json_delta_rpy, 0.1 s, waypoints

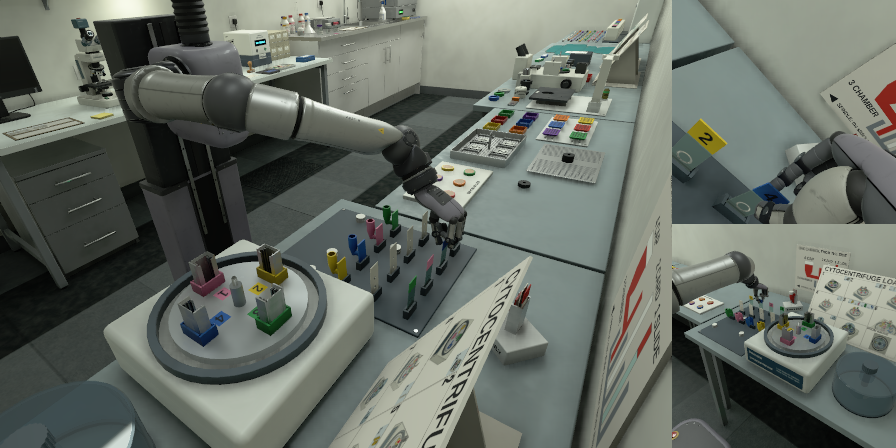R 651 24 70, 3 -1 -100, 99 -12 3, 4, tips 13 26 105, 14 49 105, 6 37 62, -8 34 56. Base. Camera 854 -571 489, -52 67 -52, 81 59 -5

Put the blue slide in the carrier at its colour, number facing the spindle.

{"arm": {"position": {"x": 0.2, "y": 0.1, "z": -2.4}, "rotation": {"roll": 0.8, "pitch": 0.1, "yaw": 0.4}, "grip": 0.00, "thumb": {"thumb_x": -0.4, "thumb_y": 8.0, "thumb_z": 0.0}, "index": {"index_x": 0.4, "index_y": -6.4, "index_z": 0.1}, "middle": {"middle_x": 0.0, "middle_y": -0.3, "middle_z": -0.5}, "ring": {"ring_x": 0.0, "ring_y": 0.1, "ring_z": -0.6}}, "base": {"forward": 0.0, "left": -0.1, "turn_left": 0.0}}
